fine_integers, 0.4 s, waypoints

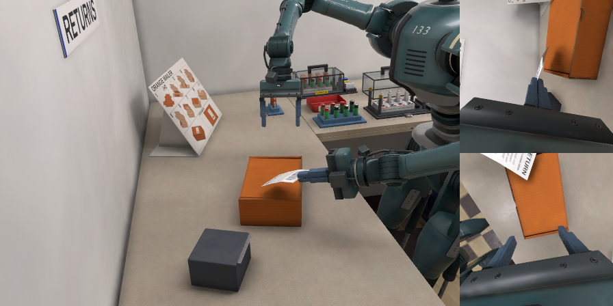R 464 -34 210, 6 20 -98, 97 -26 1, 85. L 461 205 159, 83 -51 -24, -17 18 -97, 0. Base. Camera 699 1131 681, -6 -90 -43, -99 11 -8
46399,-3388,21043,-23821,-18322,-2643,8529,46065,20466,15862,-9497,18362,-13905,14,0,0,0

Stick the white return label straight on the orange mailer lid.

49205,-2016,19199,-23827,-18316,-2660,8529,46155,9788,14923,-12214,14120,-11676,26,20,13,-4
